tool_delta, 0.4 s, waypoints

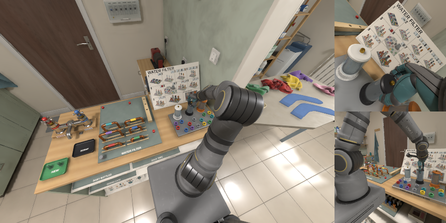R 170 576 533, 0 100 -1, -38 1 92, 42, tips 10 13 104, 18 69 105, 4 68 105. Base. Head -19 51. Camera 1545, 0 78 63, 100 0 0

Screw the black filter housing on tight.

R501501500500500563486t504521495i499487498m500494499 B500500500
